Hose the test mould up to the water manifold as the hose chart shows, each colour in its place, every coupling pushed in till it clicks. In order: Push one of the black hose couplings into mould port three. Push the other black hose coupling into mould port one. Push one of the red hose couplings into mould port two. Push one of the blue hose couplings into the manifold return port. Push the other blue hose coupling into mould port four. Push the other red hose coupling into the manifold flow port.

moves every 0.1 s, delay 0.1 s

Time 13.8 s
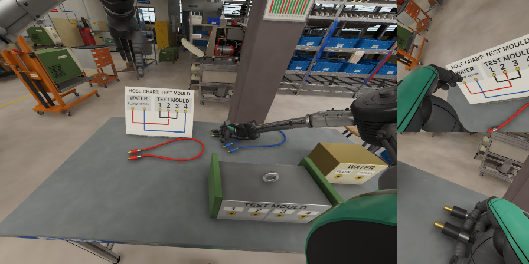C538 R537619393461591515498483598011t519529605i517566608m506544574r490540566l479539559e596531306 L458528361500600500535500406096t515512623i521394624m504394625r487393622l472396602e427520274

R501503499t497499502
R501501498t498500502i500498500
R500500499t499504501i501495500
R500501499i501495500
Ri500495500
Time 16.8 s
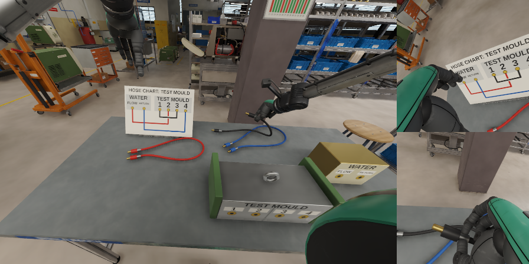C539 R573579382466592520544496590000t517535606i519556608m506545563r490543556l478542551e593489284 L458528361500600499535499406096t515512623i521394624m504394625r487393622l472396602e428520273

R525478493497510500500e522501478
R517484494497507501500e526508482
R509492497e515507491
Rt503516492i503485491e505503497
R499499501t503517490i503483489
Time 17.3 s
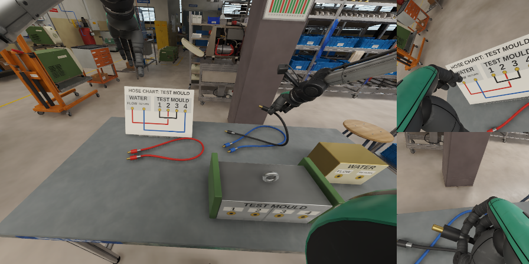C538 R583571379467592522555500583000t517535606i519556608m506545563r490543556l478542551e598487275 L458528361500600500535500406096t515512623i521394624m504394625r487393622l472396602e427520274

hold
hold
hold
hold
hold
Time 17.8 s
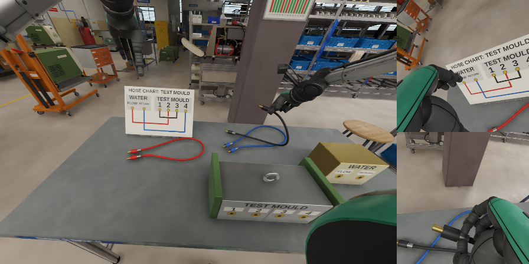C538 R583571379467592522555500583000t517535606i519556608m506545563r490543556l478542551e598487275 L458528361500600500535500406096t515512623i521394624m504394625r487393622l472396602e427520273

R501499499
hold
hold
hold
B499502498
B496507493
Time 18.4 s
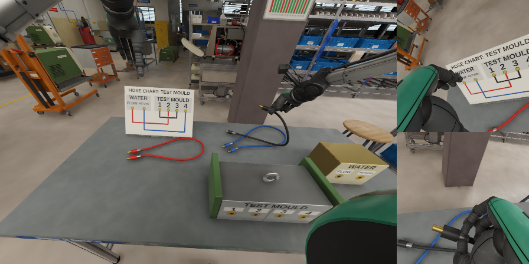C539 R583571379467592521555500583000t517535606i519556608m506545563r490543556l478542551e598487274 L458528361500600500535499406096t515512623i521394624m504394625r487393622l472396602e427520273

B492515485
R498497498 B488524478
B484532470
Rt503516492i503485491 B481538464
Rt502511495i502489494m500501499r500501499 B478543459
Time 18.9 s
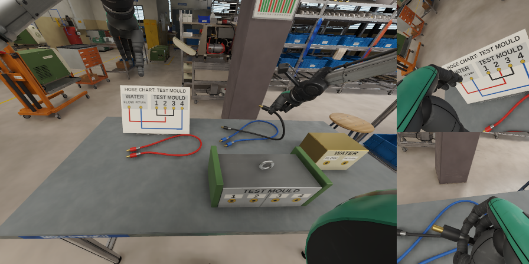C539 R583571379467592521555500583000t517535606i519556608m506545563r490543556l478542551e598487274 L458528361500600499535499406096t515512623i521394624m504394625r487393622l472396602e427520273

R500499499t502508496i502491495 B477548455
Ri502491495 B475551452
B475552451
B475551452
B476549453
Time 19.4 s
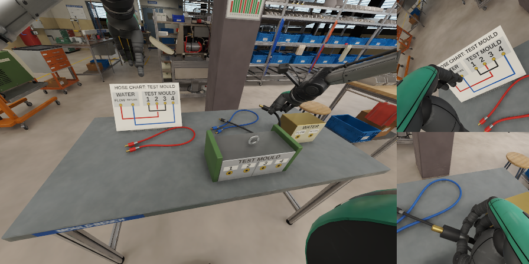C538 R583570379467592522555500583001t517534606i519556609m506546562r490543555l478542551e599487275 L458528361500600500535500406096t515512623i521394624m504394625r487393622l472396602e427520274

B477546456
B480541461
Rt501510495i501490494m500500501 B483535467
Rt502511494i502489493 B486528474
Rt503513493i503487492 B489520481
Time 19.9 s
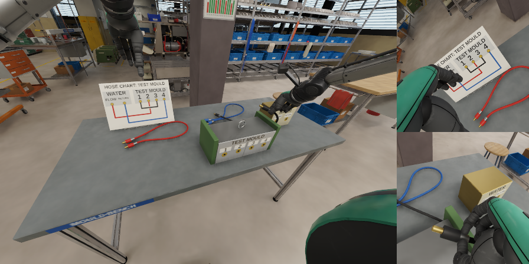C538 R583570379467592522555500583001t516535606i520556609m506546563r490543555l478542551e599487275 L458528361500600500535500406096t515512623i521394624m504394625r487393622l472396602e428520274

Rt503515493i502486491 B494511489
Rt504517491i501484489
Rt504518490i504483489
hold
hold
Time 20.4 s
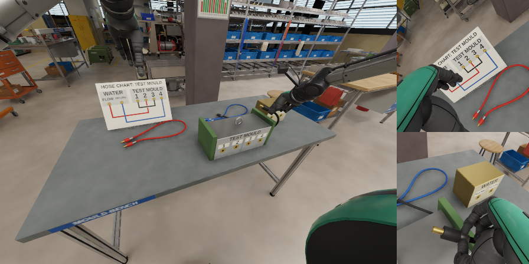C539 R583571379467592521555501583001t516535606i519556608m506546563r490543555l478542551e598487274 L458528361500600499535499406096t515512623i521394624m504394625r487393622l472396602e427520273

hold
hold
hold
hold
hold
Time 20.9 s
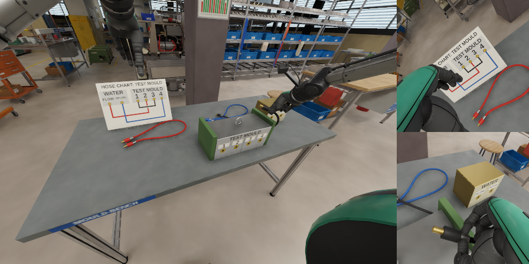C538 R583570379467592522555500583001t515535606i519556608m506546563r490543555l478542551e599487274 L458528361500600500535500406096t515512623i521394624m504394625r487393622l472396602e427520273

hold
R499503496499501500500
R498508492498502501500e503502499
R496510482494505504500e515509491
R494509474490507508500e526517484
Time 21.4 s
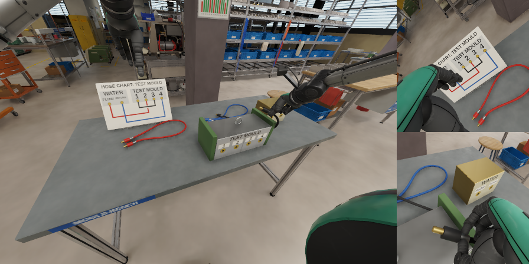C539 R582573376466592519558505581001t515535606i519556608m506546563r490543555l478542551e601488273 L458528361500600500535499406096t515512623i521394624m504394625r487393622l472396602e428520273

R492506470485508512500
R492503472481508515500
R492500475479508518500
R493500479479509519500
R493500481480510519500
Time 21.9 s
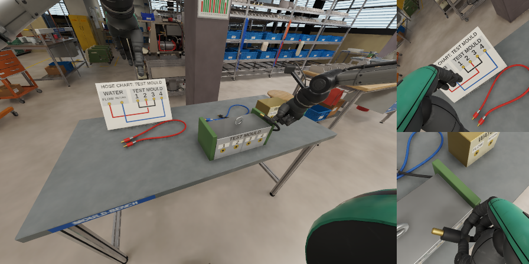C539 R578575361443582499562544564001t515535606i519556608m506546563r490543555l478542551e612498268 L458528361500600500535499406096t515512623i521394624m504394625r487393622l472396602e427520273

R493502481482511518500
R492506478486515516500
R492511476490519512500e499492488
R491518475495520507500
R492524478497519503500
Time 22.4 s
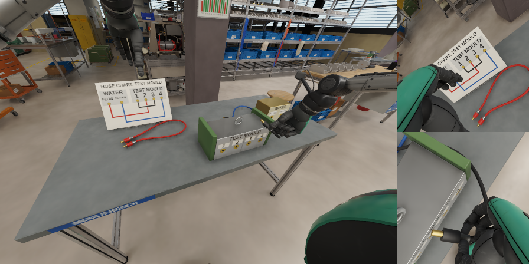C539 R573579351424565502561571535001t514535606i519556608m506546563r490543555l478542551e614499264 L458528361500600500535499406096t515512623i521394624m504394625r487393622l472396602e427520273

R494530486499513501500
R498534495499507501500
R499536500499503502500
R500536501
R500535500499501501500
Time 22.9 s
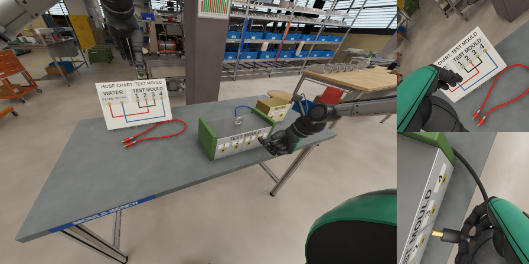C539 R571597348423563511563573526001t514535606i519556608m506546563r490543555l478542551e614501268 L458528361500600500535499406096t515512623i521394624m504394625r487393622l472396602e427520273

R500532500
R500524501500501501500
R500515500
R500507500
hold
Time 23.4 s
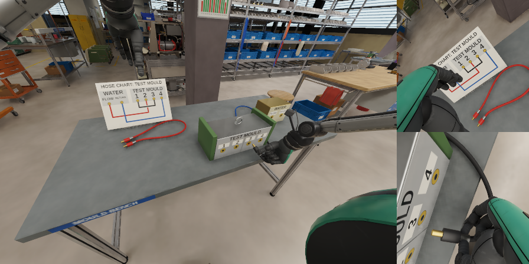C539 R571608348422561511562574525001t514535606i519556608m506546563r490543555l478542551e615507273 L458528361500600500535500406096t515512623i521394624m504394625r487393622l472396602e427520273

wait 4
R500499500
hold
hold
R499499502496501499500e496498507
R499498504491502497500
R499498506488503495500
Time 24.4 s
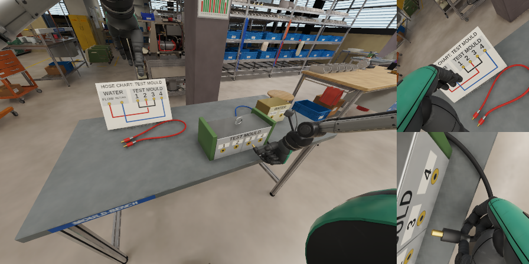C538 R570608349423563510563574522001t514535606i519556608m506546563r490543555l478542551e614507276 L458528361500600500535500406096t515512623i521394624m504394625r487393622l472396602e427520273

R498498507486503495500t505514493i503487492m500500499
R498498508486503495500t504509496i502491495
R499498508486502495500
R499501505489502496500t504509496
R499503503493501497500
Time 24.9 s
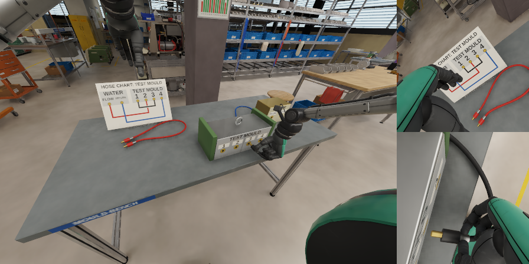C539 R570607352429571497571571501001t515534607i519556609m506546562r490543555l478542551e610511285 L458528361500600500535500406096t515512623i521394624m504394625r487393622l472396602e427520273

R499503501
hold
hold
Rt504511495i501489494m500500501
R501499500500501500500t504514493i502487492
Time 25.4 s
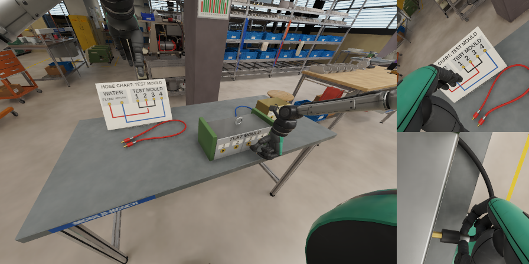C538 R570608353431572495572569498001t515534607i519556609m506546562r490543555l478542551e609511287 L458528361500600500535500406096t515512623i521394624m504394625r487393622l472396602e427520273

R501500501t504515492i502486491
R502500503t505517491i504484490
R500500504t505518489i504483488
R499500505500501500500
R498500504500503500500t504514492i503487491m500500499
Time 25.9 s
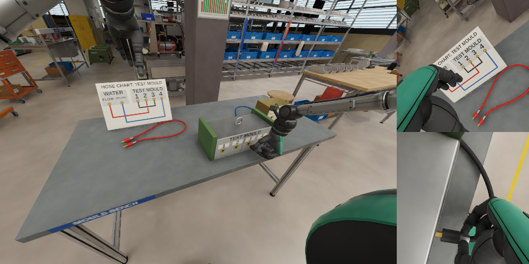C538 R570609354430572495572570497001t515534607i519555608m506546563r490543555l478542551e608512288 L458528361500600500535500406096t515512623i521394624m504394625r487393622l472396602e427520273

R497499503500503500500t504510496i502491495
Rt504511495i502490494
R498499503501501500500t505513494i503488493
Rt505514492i503486491
Rt505516491i503485490m500500501
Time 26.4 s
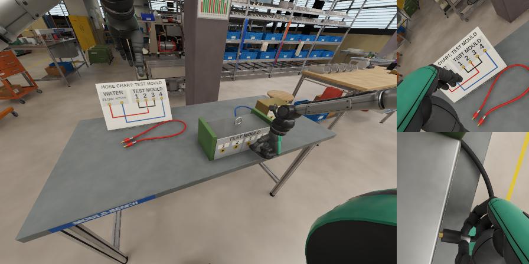C538 R569609355430572498572570495001t514535606i518556609m506546562r490543555l478542551e608512289 L458528361500600500535500406096t515512623i521394624m504394625r487393622l472396602e427520274

Rt506518489i504483488
R499499502
R500499501
R500499500500500500500
R500499499
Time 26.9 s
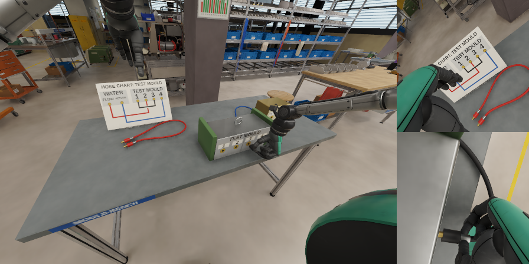C538 R570609354430572498572570495001t514535606i519556608m506546563r490543555l478542551e608511288 L458528361500600500535500406096t515512623i521394624m504394625r487393622l472396602e427520274

R500499498
R501499498
R501500498
hold
hold
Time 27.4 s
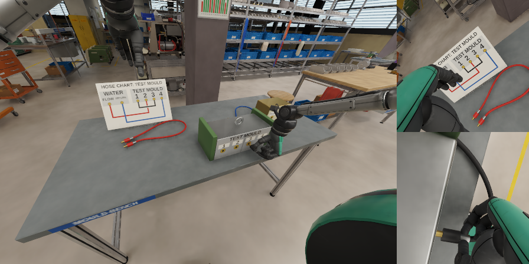C538 R570609354430572498572570495001t515535606i519556608m506546563r490543555l478542551e609511287 L458528361500600500535499406096t515512623i521394624m504394625r487393622l472396602e427520273

R500499499
R501499498
R501499497
R501500496
R501500496
hold
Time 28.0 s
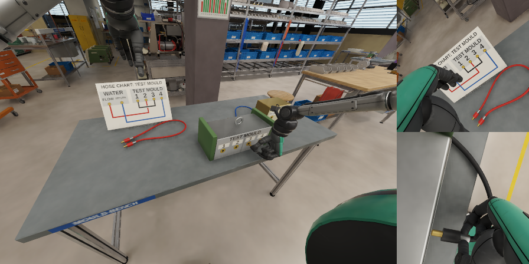C538 R570609352430572498572570495001t515535606i519556608m506546563r490543555l478542551e609511286 L458528361500600500535499406096t515512623i521394624m504394625r487393622l472396602e427520273

hold
hold
R499498501
R497497503
R496497505
R497499506501499500500
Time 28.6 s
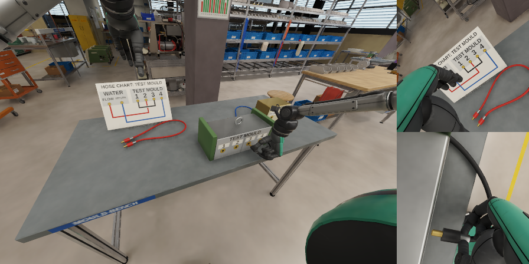C538 R569608353430572498572570495001t515535606i519556608m506546563r490543555l478542551e609511287 L458528361500600500535500406096t515512623i521394624m504394625r487393622l472396602e427520273

R499501506503498501500t504514493i503486492
R500501504504497502500t504509496i502491495m500500499
R501501502i502490495
R500500501501499500500t504512494i502489493
Rt504514493i502487492
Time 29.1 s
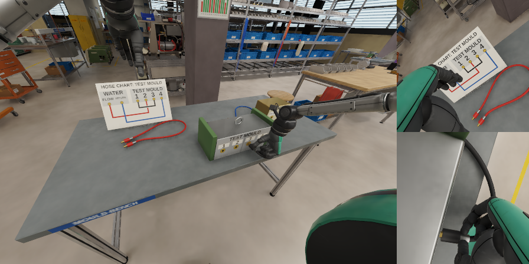C538 R569609355429570498570571500001t515534607i519556609m506546562r490543555l478542551e609512287 L458528361500600500535500406096t515512623i521394624m504394625r487393622l472396602e427520273

R499499501t504515492i502485491m500500501
R499499502t505518490i503483489
R497499507t505518489i504483488
R494498512
R492497514
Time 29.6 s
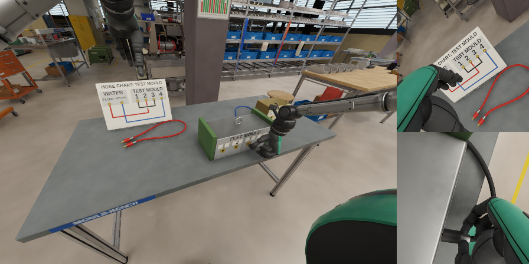C538 R568609357429571498571571500001t514535606i519556608m506546563r490543555l478542551e608513289 L458528361500600500535500406096t515512623i521394624m504394625r487393622l472396602e427520274

R493497512
R493497512501500501500
R493496513
R494496511
R494495511
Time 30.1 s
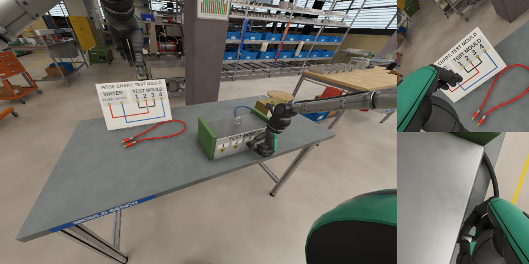C538 R567609359429571497571571499000t512536605i518557609m506546563r490543555l478542551e607514291 L458528361500600500535500406096t515512623i521394624m504394625r487393622l472396602e427520274

R494496511
R495497510
R497498508
R498498505
R500498501
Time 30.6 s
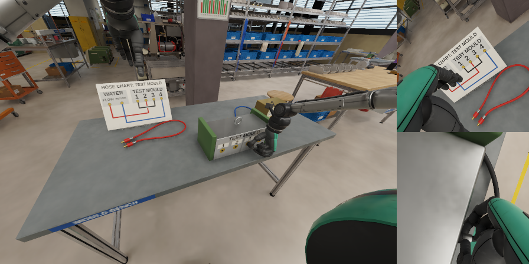C538 R567609359429571497571571500000t512536605i518557609m506546563r490543555l478542551e607514291 L458528361500600500535500406096t515512623i521394624m504394625r487393622l472396602e427520274

R501499498
hold
R500499499
hold
hold
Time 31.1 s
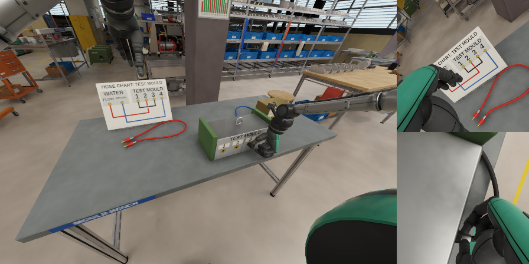C539 R568608358429570498570571501000t514536606i518557608m506546563r490543555l478542551e609514289 L458528361500600500535499406096t515512623i521394624m504394625r487393622l472396602e427520273

R499499500t506516491i504482489r499500501
R499499500t505511494i503488492m500499502r500499502l500499501
R499499500t504501498i500500497m500498507r500499503l501498506
Rt504493501i499508499m500499507r500498508l501498505
Rt503492501i499509500m500500504r500498506l501499506
Rt503491502i499508501m500500502r500499505
Ri500503500m500500505r500500504l500500502
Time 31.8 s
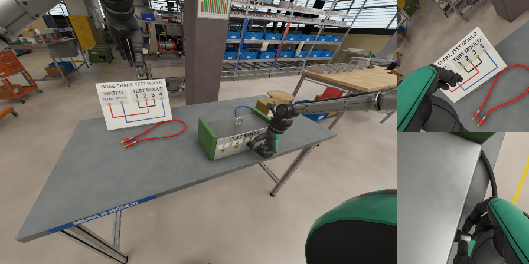C538 R567608358429570498570571501010t517529606i518565608m507544570r490540563l479539558e608514289 L458528361500600500535500406096t515512623i521394624m504394625r487393622l472396602e427520274

R500496500t500499500r500500505l500500501
R500487500t500501500i500499500r500500505l500500501
R501480498502499501500t500502499e503490489
R502478494506498502500r500501500
R503482489511497504500r500500498
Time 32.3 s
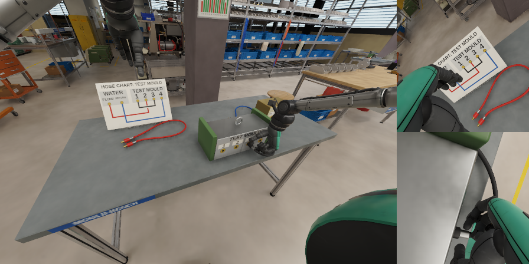C539 R568604358429570498570571501014t518527607i517567608m507544575r490540569l479539559e609511287 L458528361500600500535499406096t515512623i521394624m504394625r487393622l472396602e427520273

R505487486515496506500
R506492485515496506500r500500498
R505494487513497505500
R503496492509498503500
hold
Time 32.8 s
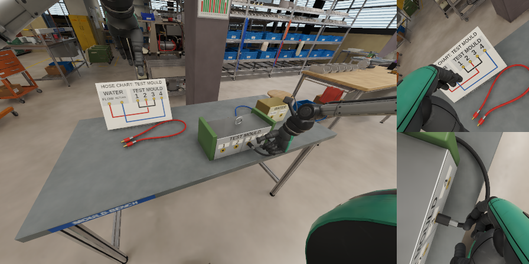C539 R570597352422562510563574524012t518528606i517566608m507544575r490540566l479539560e616506270 L458528361500600500535499406096t515512623i521394624m504394625r487393622l472396602e427520274

R500500499
hold
hold
R500495501
R500489503501499499500
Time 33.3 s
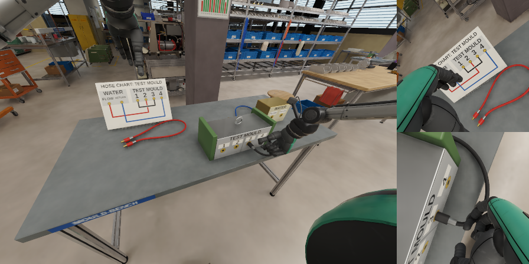C539 R570597351422562510562574525012t518528606i517566608m507544575r490540566l479539560e616506270 L458528361500600500535499406096t515512623i521394624m504394625r487393622l472396602e427520273

R502477510502497495500
R504464520503494490500e491487505
R505455532504492486500e487485512
R506451541505491483500e482485519
R507452546507490481500e478486524
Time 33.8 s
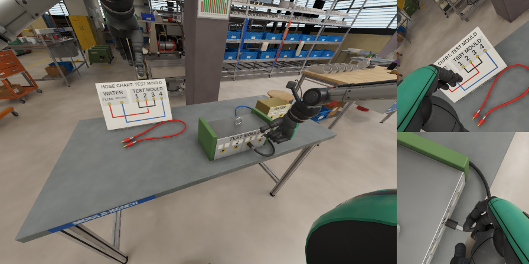C538 R572581361432573507570562534012t518528606i517566608m507544575r490540566l479539560e611500274 L458528361500600500535500406096t515512623i521394624m504394625r487393622l472396602e427520274

R508454549508489480500e473485526
R508458552510488479500e470486527
R509463554511487478500e467489528
R508469555513487478500e472497528
R508475554514488479500e478505527
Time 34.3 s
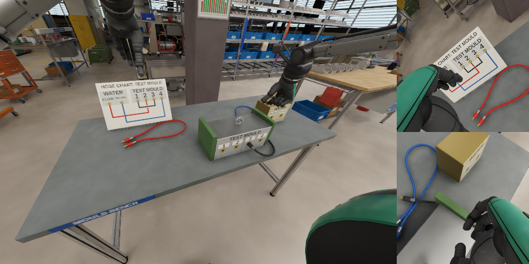C539 R578560387461592509577527557012t518528606i517566608m507544575r490540566l479539560e596495288 L458528361500600500535500406096t515512623i521394624m504394625r487393622l472396602e427520273

R508482544512490483500e487510521
R507489530509493488500e492508514
R505494517506496493500e496504506
hold
hold
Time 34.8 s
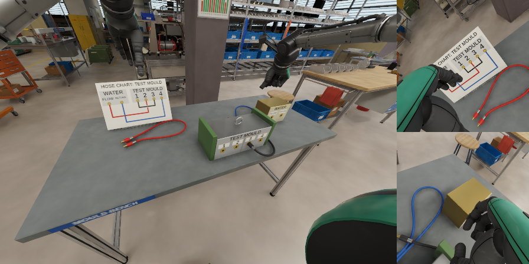C539 R581553404481596519572501570012t518528606i517566608m507544575r490540566l479539560e591498295 L458528361500600500535500406096t515512623i521394624m504394625r487393622l472396602e427520273

hold
hold
hold
hold
R501500500
hold
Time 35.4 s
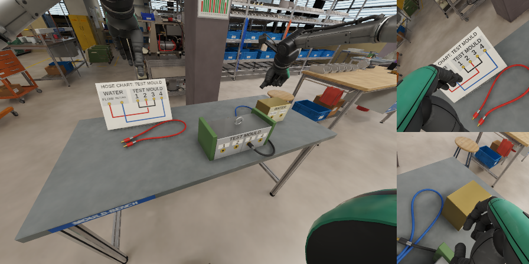C539 R581553405481596520572500570012t518528606i517566608m507544575r490540566l479539560e591498295 L458528361500600500535499406096t515512623i521394624m504394625r487393622l472396602e427520273

hold
hold
B502501500
B507502500
B515504500
B522506501
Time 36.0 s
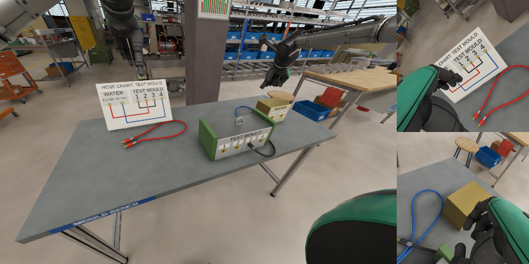C538 R581553405481596520572500569012t518528606i517566608m507544575r490540566l479539560e591498295 L458527361500600500535500406096t515512623i521394624m504394625r487393622l472396602e427520274

B527508501
B531509501
B535509501
B536510501
B535510501
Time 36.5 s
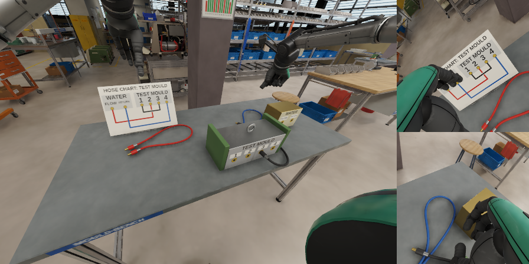C538 R581553405481596520572500570012t518528606i517566608m507544575r490540566l479539560e593498293 L458528361500600500535500406096t515512623i521394624m504394625r487393622l472396602e429520272

B532509501
B528507501
B522506501
B516504501
hold
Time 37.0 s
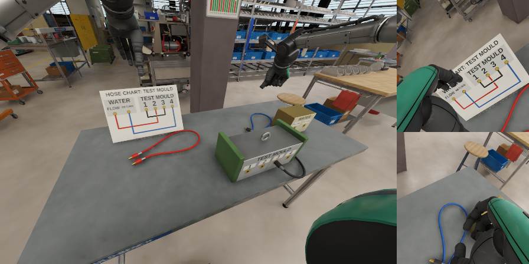C539 R582553405481596519572500569012t518528606i517566608m507544575r490540566l479539560e592498294 L458528361500600499535499406096t515512623i521394624m504394625r487393622l472396602e428520273

hold
hold
hold
hold
hold
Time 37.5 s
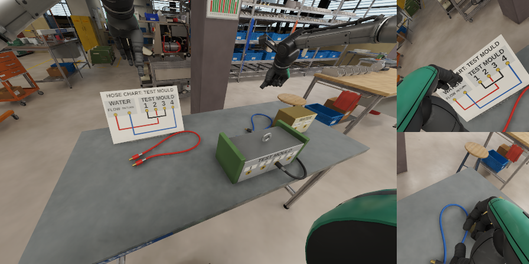C538 R581553405481596520572500569012t518528606i517566608m507544575r490540566l479539560e591498295 L458528361500600500535500406096t515512623i521394624m504394625r487393622l472396602e427520274

R500509500499500500500
R503519497498500500500
R505537495497499500500
R506551494496499501500
R507562494495499501500
